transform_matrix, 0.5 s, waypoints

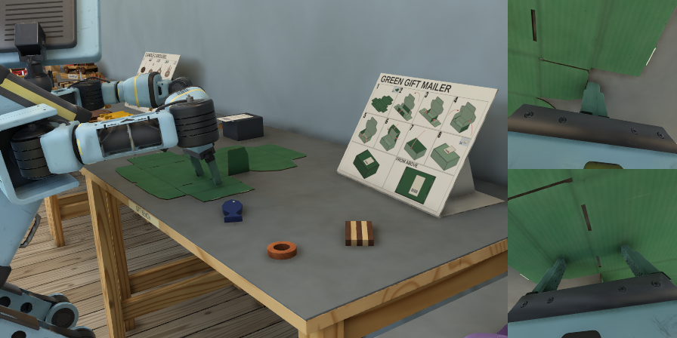R 545 -122 17, 28 0 -96, 2 100 0, 100. L 645 216 12, 0 0 -100, 1 100 0, 0. Base. Camera -157 -1509 473, 50 82 -28, 84 -54 -6
right matrix: -0.960 0.019 0.281 0.545 0.019 1.000 -0.003 -0.122 -0.281 0.002 -0.960 0.017; gripper: 0.100
left matrix: -1.000 0.011 0.004 0.645 0.011 1.000 -0.001 0.216 -0.004 -0.001 -1.000 0.012; gripper: 0.000
base: 0.000 0.000 0.000

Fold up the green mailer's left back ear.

right matrix: -0.964 0.018 0.266 0.545 0.021 1.000 0.009 -0.121 -0.266 0.015 -0.964 0.001
left matrix: -1.000 0.012 0.002 0.646 0.012 1.000 -0.003 0.199 -0.002 -0.003 -1.000 0.044; gripper: 0.001
